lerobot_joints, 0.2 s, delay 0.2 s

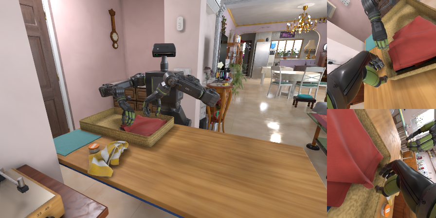R joints 74 38 -74 107 75 -57 -28, 494 -39 895, 38 -2 -92, 4 100 0, 36, tips 15 21 124, 21 72 125, 4 72 125, -13 72 122, -28 75 109. L joints 76 44 -54 95 98 -83 -34, 496 158 989, 8 2 -100, -18 98 1, 28, tips 15 -25 124, 21 -69 125, 4 -68 126, -13 -69 122, -27 -71 109. Torso joints 349. Base. Camera 1241 603 1295, -85 -43 -31, -45 89 -1
{"right_j1.pos": 73.8, "right_j2.pos": 37.9, "right_j3.pos": -73.8, "right_j4.pos": 106.9, "right_j5.pos": 74.9, "right_j6.pos": -57.2, "right_j7.pos": -28.0, "right_grip.pos": 37, "right_thumb_x.pos": 14.9, "right_thumb_y.pos": 21.4, "right_thumb_z.pos": 124.5, "right_index_x.pos": 20.8, "right_index_y.pos": 71.9, "right_index_z.pos": 125.3, "right_middle_x.pos": 4.0, "right_middle_y.pos": 72.1, "right_middle_z.pos": 125.1, "right_ring_x.pos": -12.7, "right_ring_y.pos": 72.3, "right_ring_z.pos": 121.7, "right_little_x.pos": -27.8, "right_little_y.pos": 74.6, "right_little_z.pos": 108.9, "left_j1.pos": 75.8, "left_j2.pos": 44.5, "left_j3.pos": -54.0, "left_j4.pos": 94.6, "left_j5.pos": 97.9, "left_j6.pos": -83.4, "left_j7.pos": -33.6, "left_grip.pos": 30, "left_thumb_x.pos": 15.1, "left_thumb_y.pos": -24.9, "left_thumb_z.pos": 124.3, "left_index_x.pos": 21.1, "left_index_y.pos": -68.8, "left_index_z.pos": 125.2, "left_middle_x.pos": 3.8, "left_middle_y.pos": -68.0, "left_middle_z.pos": 125.6, "left_ring_x.pos": -12.6, "left_ring_y.pos": -68.5, "left_ring_z.pos": 121.8, "left_little_x.pos": -27.3, "left_little_y.pos": -70.9, "left_little_z.pos": 109.3, "t1.pos": 348.7, "forward.pos": 0.0, "left.pos": 0.0, "turn_left.pos": 0.0}

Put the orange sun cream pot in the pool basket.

{"right_j1.pos": 76.4, "right_j2.pos": 38.6, "right_j3.pos": -73.5, "right_j4.pos": 107.4, "right_j5.pos": 72.0, "right_j6.pos": -59.4, "right_j7.pos": -14.1, "right_grip.pos": 37, "right_thumb_x.pos": 15.0, "right_thumb_y.pos": 21.5, "right_thumb_z.pos": 124.5, "right_index_x.pos": 20.8, "right_index_y.pos": 72.1, "right_index_z.pos": 125.1, "right_middle_x.pos": 3.8, "right_middle_y.pos": 72.7, "right_middle_z.pos": 125.0, "right_ring_x.pos": -12.7, "right_ring_y.pos": 72.3, "right_ring_z.pos": 121.6, "right_little_x.pos": -27.8, "right_little_y.pos": 74.6, "right_little_z.pos": 108.9, "left_j1.pos": 75.8, "left_j2.pos": 44.5, "left_j3.pos": -53.9, "left_j4.pos": 94.6, "left_j5.pos": 97.9, "left_j6.pos": -83.4, "left_j7.pos": -33.6, "left_grip.pos": 30, "left_thumb_x.pos": 14.4, "left_thumb_y.pos": -24.2, "left_thumb_z.pos": 124.5, "left_index_x.pos": 21.2, "left_index_y.pos": -68.8, "left_index_z.pos": 125.2, "left_middle_x.pos": 3.8, "left_middle_y.pos": -67.9, "left_middle_z.pos": 125.7, "left_ring_x.pos": -12.1, "left_ring_y.pos": -67.7, "left_ring_z.pos": 121.7, "left_little_x.pos": -27.6, "left_little_y.pos": -70.4, "left_little_z.pos": 108.9, "t1.pos": 348.5, "forward.pos": -0.1, "left.pos": 0.0, "turn_left.pos": 0.0}
